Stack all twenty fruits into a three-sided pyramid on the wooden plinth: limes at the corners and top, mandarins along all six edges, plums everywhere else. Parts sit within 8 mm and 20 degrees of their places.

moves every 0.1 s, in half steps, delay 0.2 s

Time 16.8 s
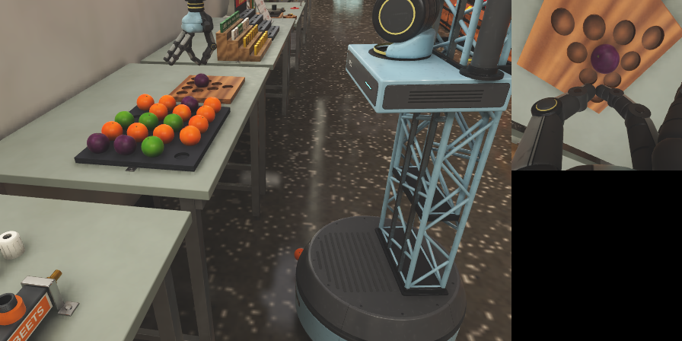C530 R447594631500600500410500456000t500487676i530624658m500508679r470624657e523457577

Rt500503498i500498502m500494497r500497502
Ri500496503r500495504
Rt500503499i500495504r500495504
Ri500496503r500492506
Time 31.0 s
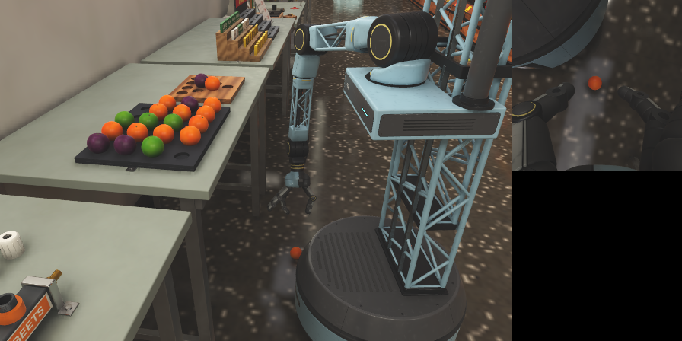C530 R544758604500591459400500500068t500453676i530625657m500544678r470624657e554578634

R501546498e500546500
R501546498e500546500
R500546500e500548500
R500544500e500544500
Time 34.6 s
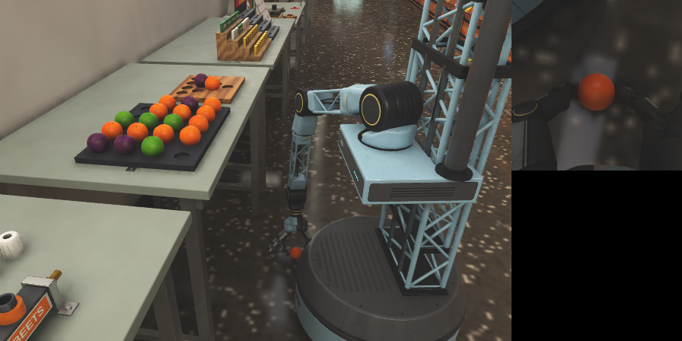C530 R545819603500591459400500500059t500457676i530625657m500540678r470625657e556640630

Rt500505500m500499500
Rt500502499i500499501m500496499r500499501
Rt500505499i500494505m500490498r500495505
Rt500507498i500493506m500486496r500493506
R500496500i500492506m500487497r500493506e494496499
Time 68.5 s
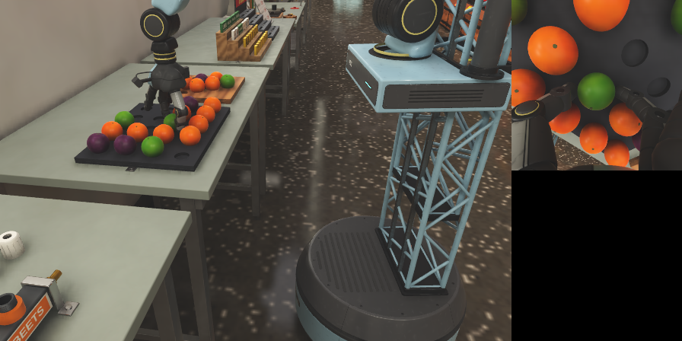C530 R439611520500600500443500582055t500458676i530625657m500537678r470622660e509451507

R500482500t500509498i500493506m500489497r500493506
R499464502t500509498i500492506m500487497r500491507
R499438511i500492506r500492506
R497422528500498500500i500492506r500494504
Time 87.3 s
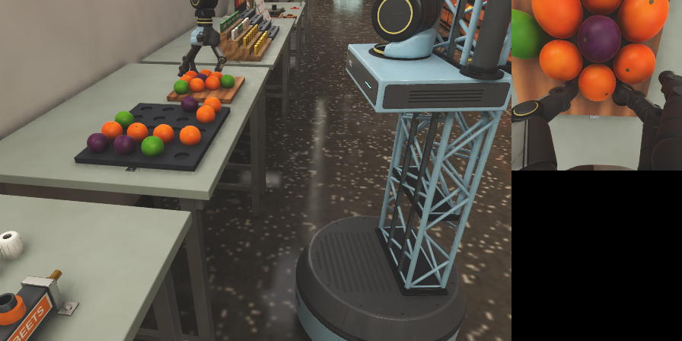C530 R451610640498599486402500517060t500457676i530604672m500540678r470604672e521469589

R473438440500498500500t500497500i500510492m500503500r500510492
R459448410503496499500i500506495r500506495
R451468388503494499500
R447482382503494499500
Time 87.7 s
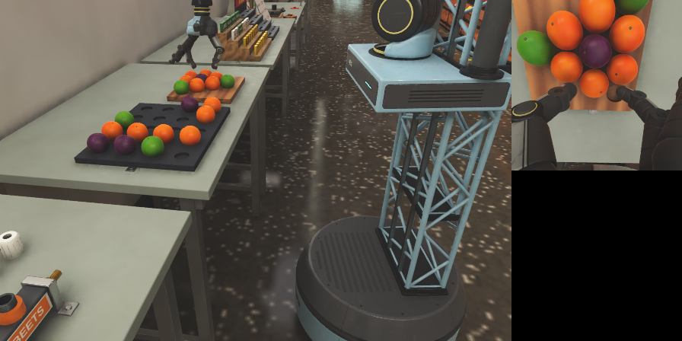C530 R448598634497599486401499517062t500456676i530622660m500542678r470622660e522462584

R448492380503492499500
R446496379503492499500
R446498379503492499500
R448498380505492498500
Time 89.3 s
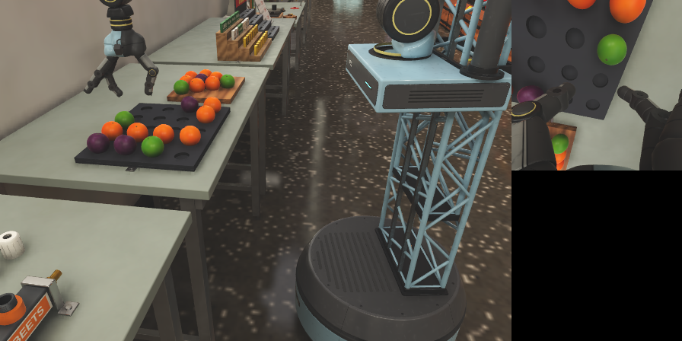C530 R404594535501600498400501494066t500454676i530624657m500544678r470624657e499461527

R489518474502496501500
hold
hold
hold
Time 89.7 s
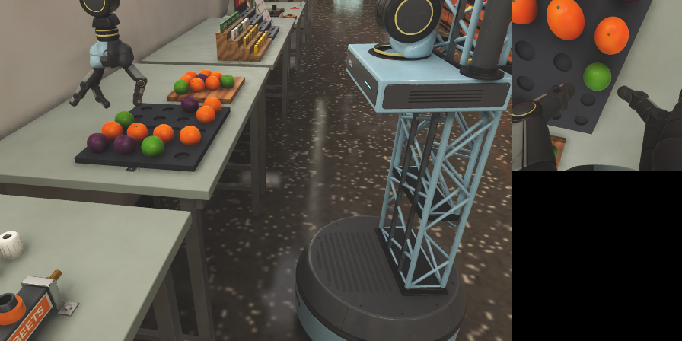C530 R400598526500600500400500491066t500454676i530624657m500544678r470624657e496465523

R500504500
R500520500
R499540502t500502500m500498500
R499554502t500505500m500495500
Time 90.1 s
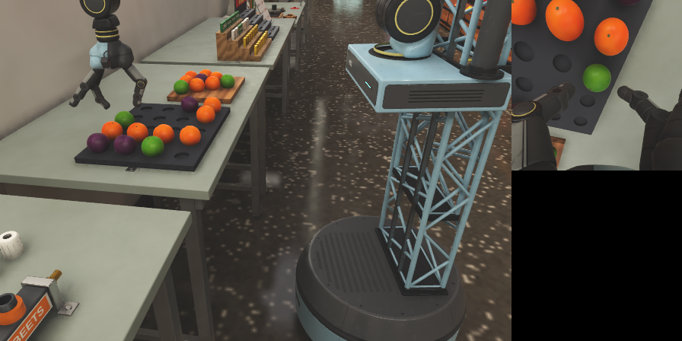C530 R400598526500600500400500491066t500454676i530624657m500544678r470624657e496465523

R499556502
R500544500t500505500m500495500
R500530500t500505500m500495500
Rt500505500m500495500
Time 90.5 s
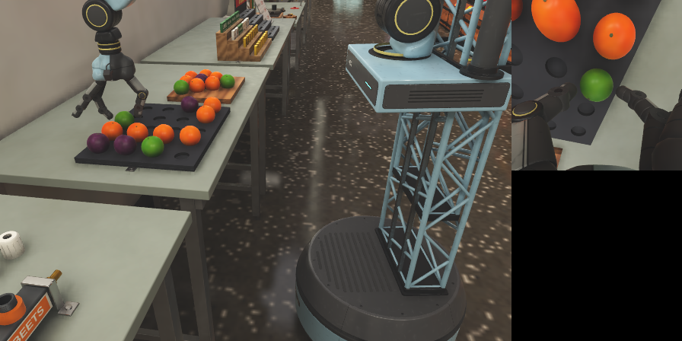C530 R400609526500600500400500491059t500458676i530624657m500540678r470624657e492471523

R500504500t500501500m500499500
Rt500502500i500499501m500495499r500499501
Rt500506499i500494505m500490498r500494505
R500498500t500508498i500493506m500487497r500493506
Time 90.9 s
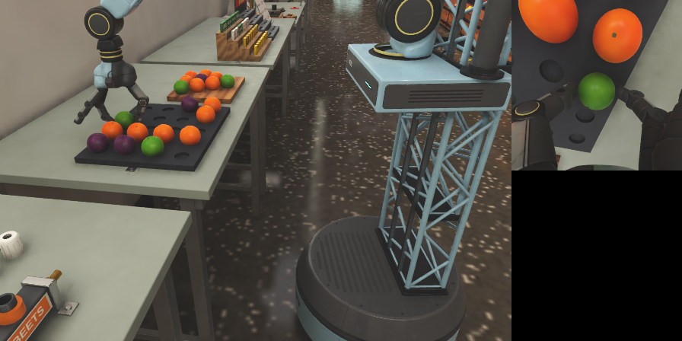C530 R400611526500600500400500491055t500460676i530624657m500538678r470624657e492472523

R500482500i500492506r500492506
R503462504t500509498i500492506r500492506
R507440522i500492506r500492506
R516430547i500492505m500488498r500492505
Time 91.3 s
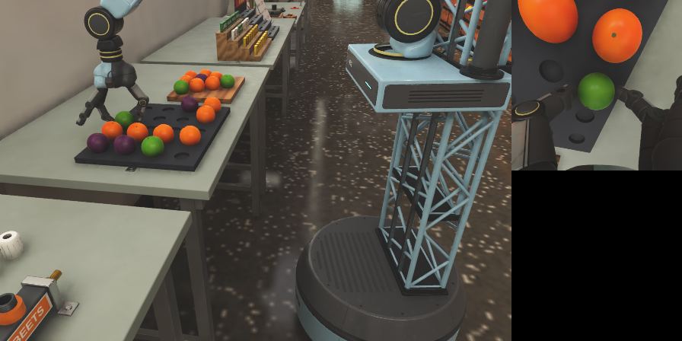C530 R400609526500600500400500491052t500461676i530616664m500536678r470616664e493470523

R525436581500498500500i500492505r500492505
R533450608500496500500i500492505r500492505
R540470625500494500500i500492505m500488497r500492505
R542482631500494500500i500492504r500492504
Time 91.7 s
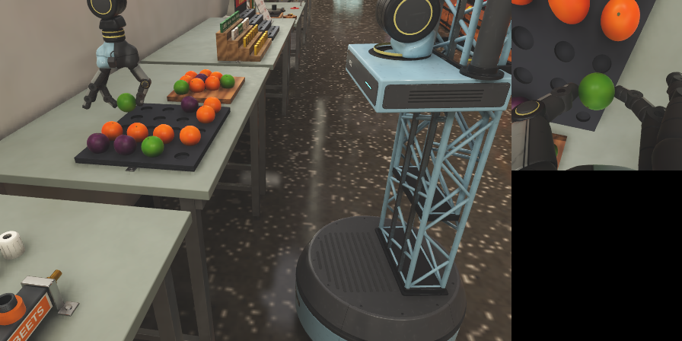C530 R402598535500600500400500490051t500461675i530608670m500536678r470608670e498463528

R542490631500494500500
R540492630501494498500
R540494630501492498500t500508499i500496501r500496501
R540492630501492498500
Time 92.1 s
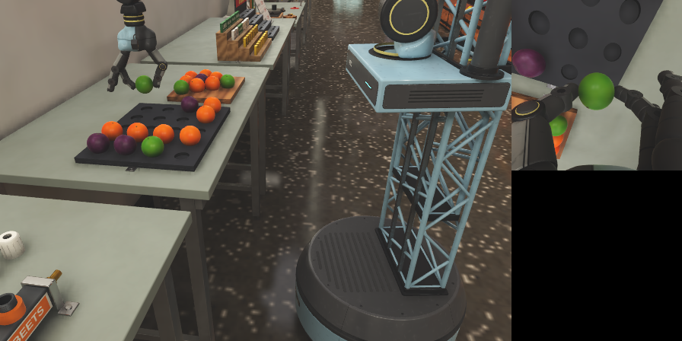C530 R411593561499600500401499486051t500461675i530598675m500535678r470598675e504458541

R542492631500492500500
R542492631500492500500
R543494629500492500500
R541494628500492500500
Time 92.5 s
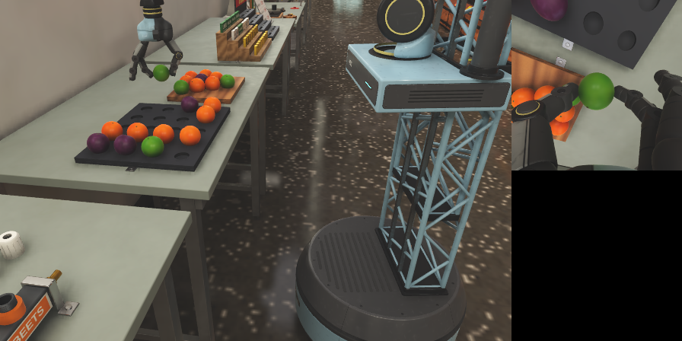C530 R419592588500600500402500480051t500461676i530594676m500535678r470594676e509457555

R540494630502492501500
R542496631503492499500
R540502630501492498500
R538512624500492500500
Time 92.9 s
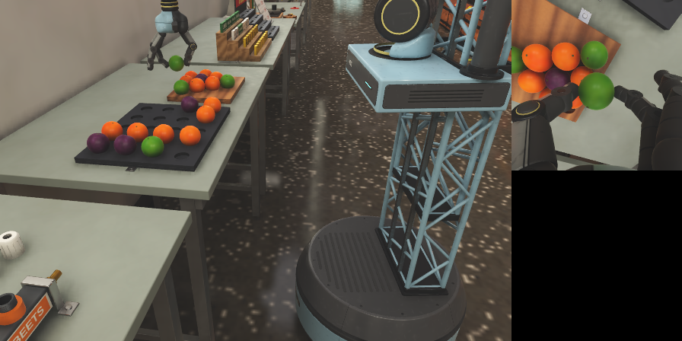C530 R428591614500600500403499474051t500461676i530594676m500535678r470594676e515459569

R535528609500494500500
R528542585502494501500
R516546551502494501500
R506542523
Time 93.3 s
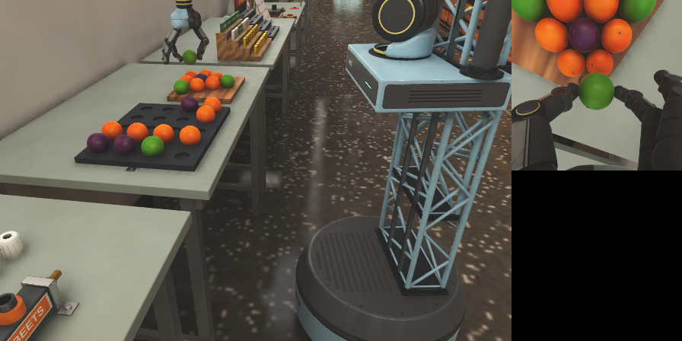C530 R436593640500600499405500469051t500461676i530594676m500535678r470594676e518466583

R503524506502498501500
hold
hold
hold
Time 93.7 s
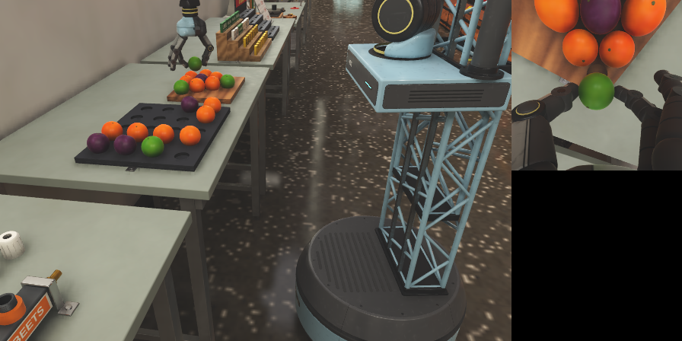C530 R438602647500600500406500466051t500461676i530594676m500535678r470594676e517472588

R499516497
R500532496
R501542494
R499538493t500506499m500491498
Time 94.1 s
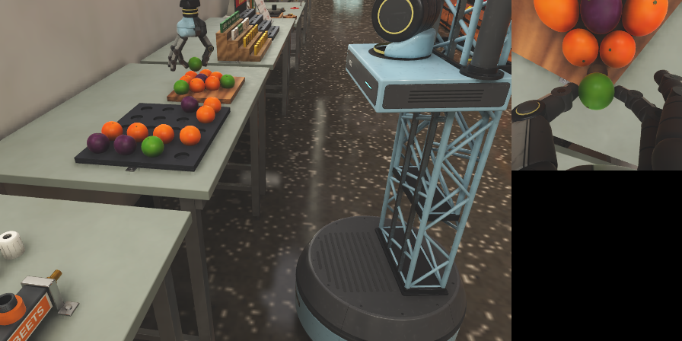C530 R438603647500600500406500466051t500461676i530594676m500535678r470594676e517473589

R500528496500498500500t500502500m500497500
R501518498t500499500m500501500
R500506500
R500500500t500499500
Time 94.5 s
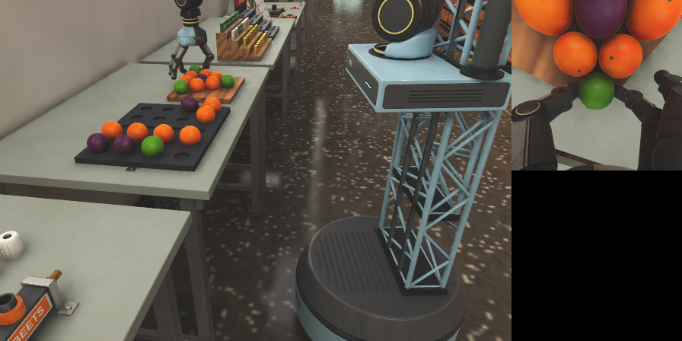C530 R438611646500600500406500465052t500461676i530594676m500536678r470594676e515476589

Rt500499500m500500499
Rt500497500i500504498m500503500r500504498
Rt500493500i500512494m500508500r500512494
R500486500t500493500i500516491r500516491
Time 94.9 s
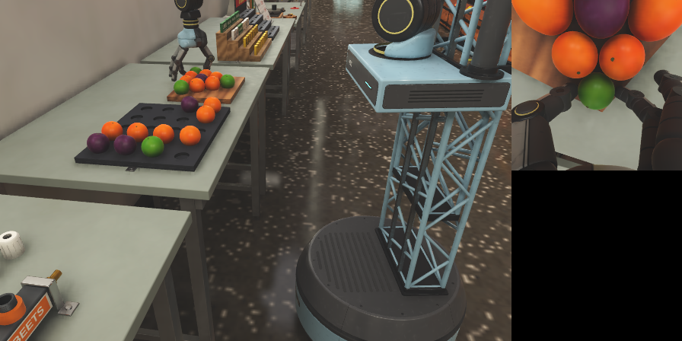C530 R438611646500600500406500465056t500459676i530594676m500538678r470594676e515476589

R501470498t500496500i500520488m500504500r500520488
R502446483t500499500
R503434461i500510493r500510493
R505434426500498500500i500508494r500508494
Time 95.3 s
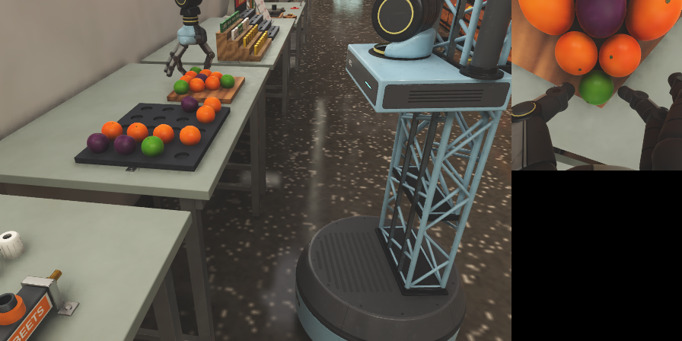C530 R438607646500600500406500465068t500453676i530614665m500544678r470614665e516474589

R509450394498496499500r500506495
R509470371498494499500i500504497r500504497
R509484367501494498500
R510492365501494498500i500501499r500501499
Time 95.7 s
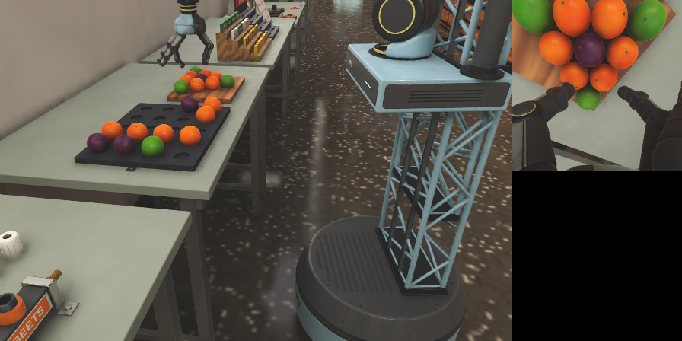C530 R439596629499600500407499464068t500453676i530624658m500544678r470623658e520462580

R510494365498492499500
R510496365498492499500
R512496366498492499500r500503497
R511498363498492499500
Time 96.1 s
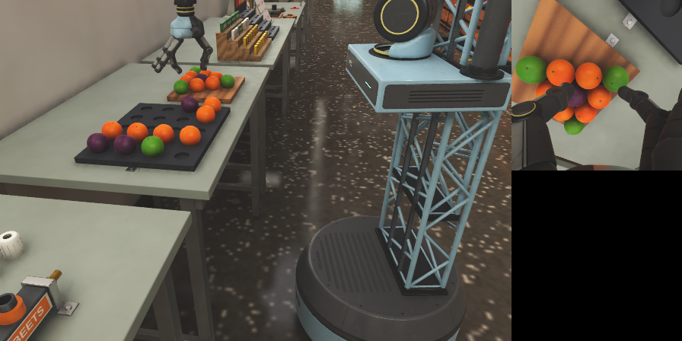C530 R442594598499600500409500458068t500453676i530625657m500544678r470622660e522448563

R510500365498492499500
R509504376498492499500
R509510389498492499500
R507516418500494500500
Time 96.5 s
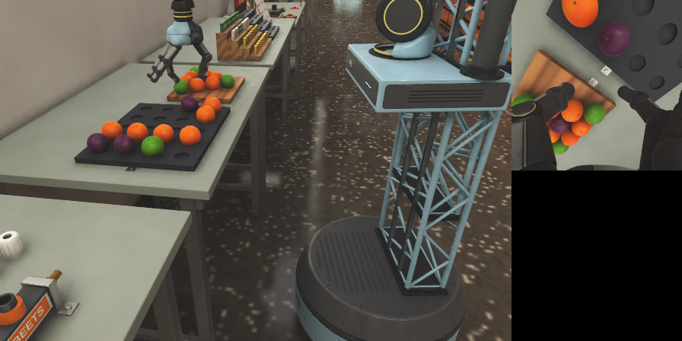C530 R444594570500600500412500453068t500453676i530625657m500544678r470622659e523442550

R505522448500496500500
R501518476498496499500
R502508492498498499500
hold
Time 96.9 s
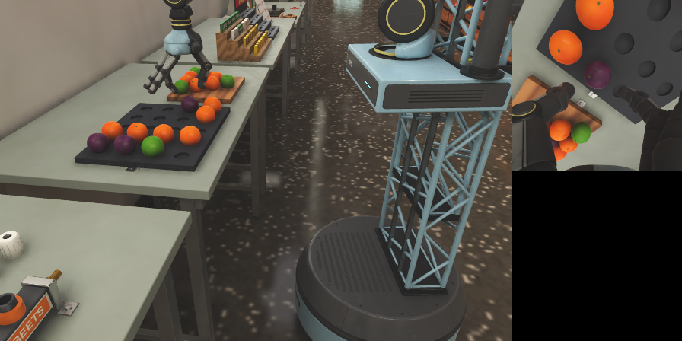C530 R445597558500600500413500450068t500453676i530625657m500544678r470622659e522442545

hold
R498520499
R497542501t500502500m500498500r500503498
R500556500t500505500m500495500
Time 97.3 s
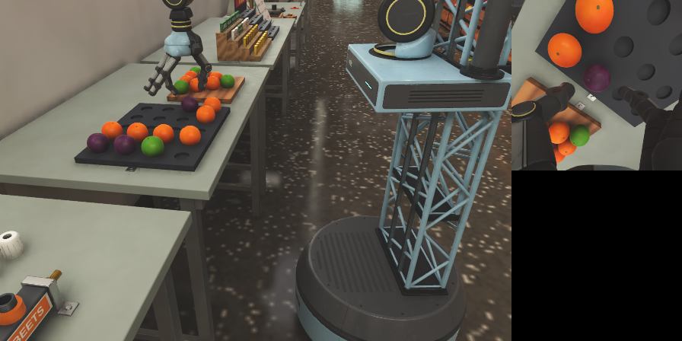C530 R445598558500600500413500450068t500453676i530625657m500544678r470622659e521442545

R500554500t500505500
R500544500t500505500m500495500
R500530500t500505500m500495500
R500514500t500505500m500495500
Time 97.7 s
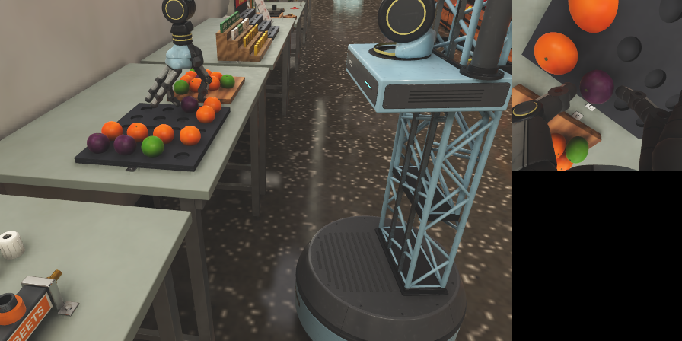C530 R445610558500600500414500450059t500457676i530625657m500540678r470624657e514449546

Rt500501500m500495500
Rt500502499i500499501m500496499r500499501
Rt500505499i500494505m500492498r500495505
R501498498t500508498i500493506m500488497r500493506
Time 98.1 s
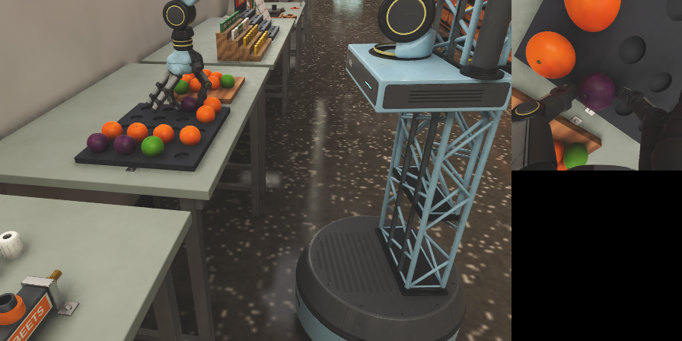C530 R445611558500600500413500450055t500459676i530625657m500537678r470625657e513450547

R500482500i500493506r500493506
R501464503t500509499i500492506m500488498r500492506
R502440517i500492506r500492506
R504426539i500492506r500492506
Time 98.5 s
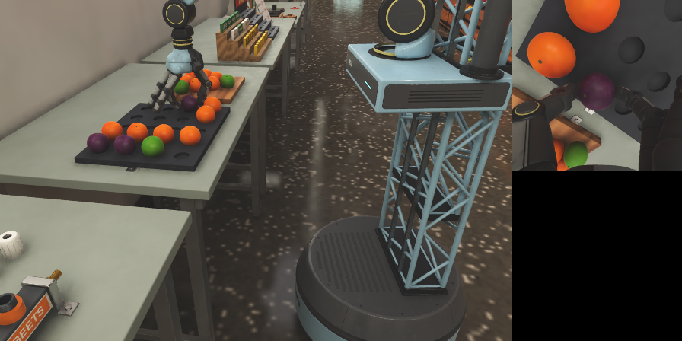C530 R445609558500600500414500450052t500461675i530618663m500536678r470618663e514449546

R506426574500502500500i500492505r500492505
R509438602500504500500i500492505r500493505
R511454621500504500500
R512466626500504500500i500494503r500496502
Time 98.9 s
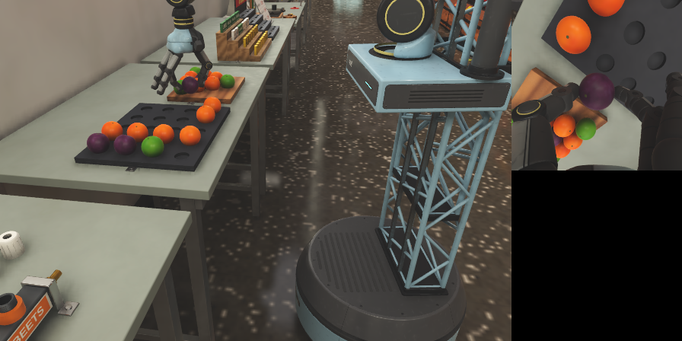C530 R446595568499600500413500451050t500462676i530607670m500536678r470608670e522443548

R513474629501506498500r500502499
R512480626501506498500i500496502r500502498
R511488617500506500500i500495502r500499500
R509496598500506500500
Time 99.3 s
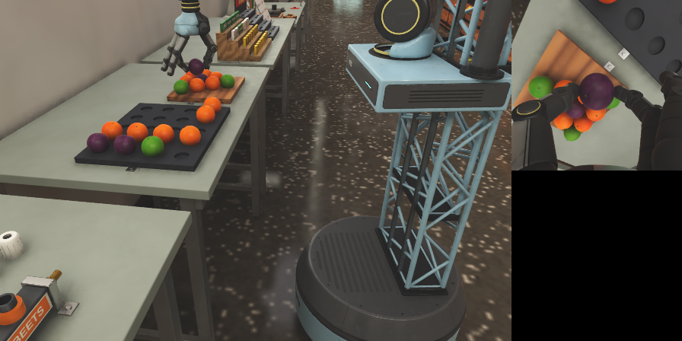C530 R449588597500600500411500454050t500462676i530600674m500535678r470606671e528443562

R506506569i500496502r500495503
R503514542502504501500r500495503
R501512519
hold
